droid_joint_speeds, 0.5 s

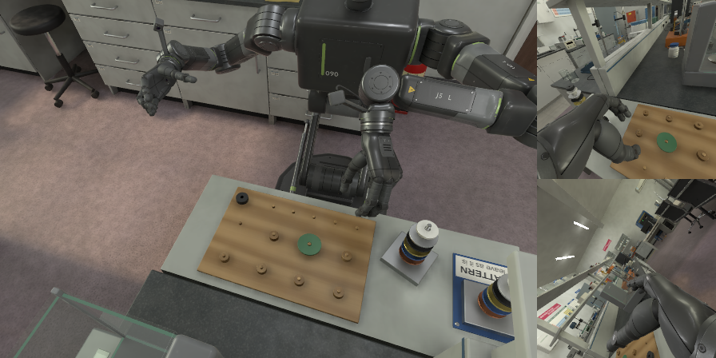R joints -25 40 60 133 111 -33 57, 378 -381 1044, 54 83 15, 83 -55 2, 96, tips 15 -12 123, 21 106 124, 4 106 125, -13 107 122, -28 104 102. L joints 108 31 -84 122 51 -103 129, 518 73 954, 34 -28 -90, -78 -62 -11, 52, tips 15 -10 124, 24 -78 126, 6 -78 125, -10 -40 66, -22 -39 60. Torso joints 173. Base. Camera 925 40 1513, -58 -21 -78, -28 96 -5

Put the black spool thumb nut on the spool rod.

[0.00, 0.00, 0.00, 0.00, 0.00, 0.00, 0.00, 0.00, 0.000, 0.000, 0.000, 0.000, 0.000, 0.000, 0.000, 0.000, 0.000, 0.000, 0.000, 0.000, 0.000, 0.000, 0.000, -0.03, -0.46, -0.10, -0.30, 0.02, 0.19, -0.45, 0.56, 0.000, -0.008, -0.001, 0.000, 0.008, -0.001, 0.000, 0.003, -0.001, 0.000, -0.002, -0.001, 0.000, 0.000, 0.000, 0.000, 0.000, 0.000, 0.000]
